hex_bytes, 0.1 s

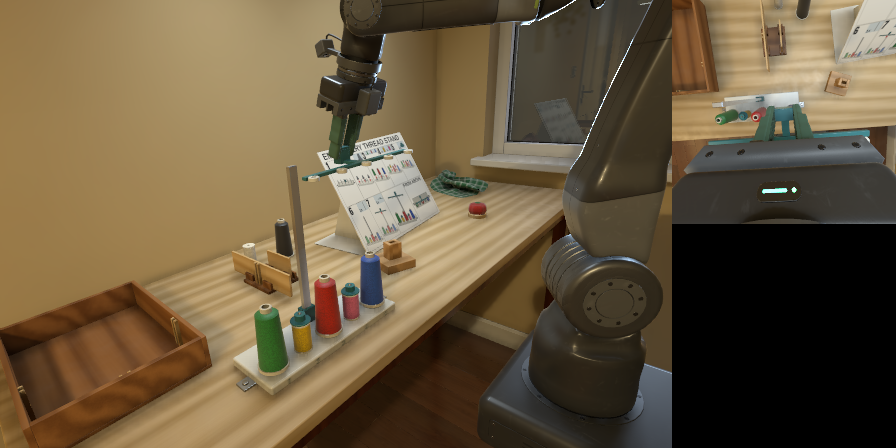R 3 100 680, -24 94 25, 70 -1 72, 24. Base. Camera 419, -2 33 94, 100 7 0

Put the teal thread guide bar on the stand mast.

85D6FB79A800800800FFF800800800
